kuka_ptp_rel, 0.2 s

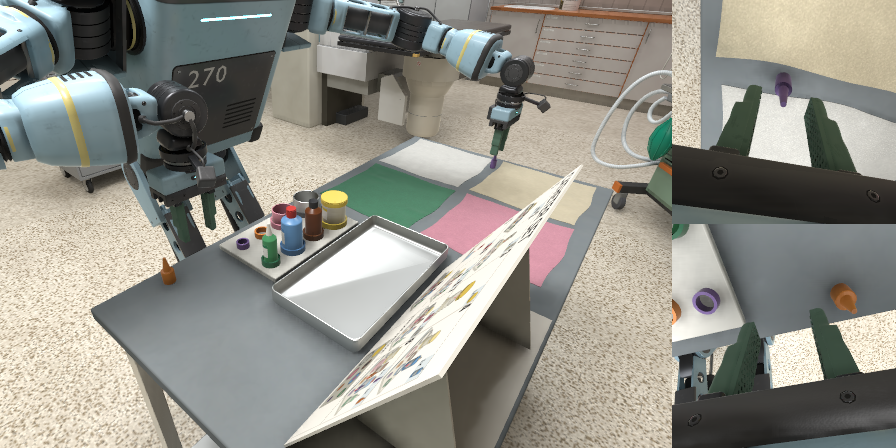R joints 90 64 -86 144 68 -88 80, 297 -245 88, -1 -1 -100, -1 -100 1, 42. L joints 100 60 -87 57 89 -76 -3, 546 567 61, 0 0 -100, -1 -100 0, 37. Torso joints 413. Base. Camera 837 -552 472, -51 67 -54, 78 62 3

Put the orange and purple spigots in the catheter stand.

R: PTP_REL {A1 -0.82, A2 5.31, A3 0.30, A4 -0.41, A5 -0.01, A6 2.48, A7 -5.18}
L: PTP_REL {A1 -0.69, A2 -0.72, A3 0.11, A4 -1.26, A5 0.10, A6 0.61, A7 -0.58}
